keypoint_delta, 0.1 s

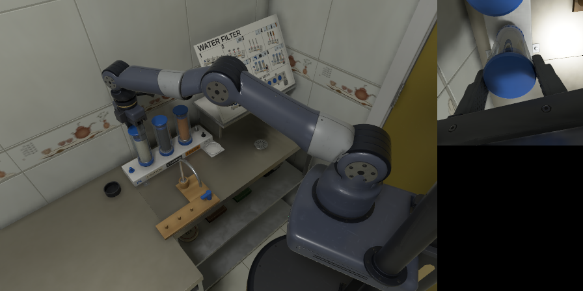R -304 642 712, 0 100 0, 75 1 -66, 57. Base. Camera 1614, -2 71 71, 100 3 0

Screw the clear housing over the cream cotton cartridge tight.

R501500500533500516469500485 B500500500
